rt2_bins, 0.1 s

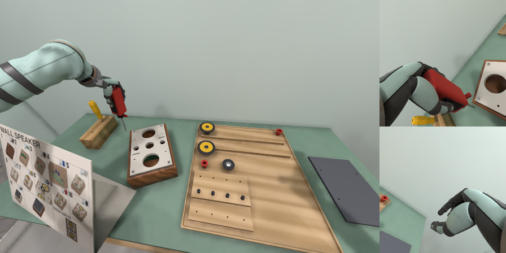R 518 -475 315, 34 -6 -94, 92 -18 34, 9, tips 13 24 104, 13 55 106, 5 37 62. L 603 360 262, 2 7 -100, -100 6 -1, 36, tips 5 -14 104, 20 -62 106, 5 -63 105. Base. Head 9 29. Camera 205 11 522, 73 13 -67, 15 -99 -4

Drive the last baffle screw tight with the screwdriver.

0 128 128 128 128 128 128 225 128 128 128 128 128 128 128 128 128 128 128 128 128 128 128 190 129 128 128 128 128 128 128 128 128 128 139 128 128 128
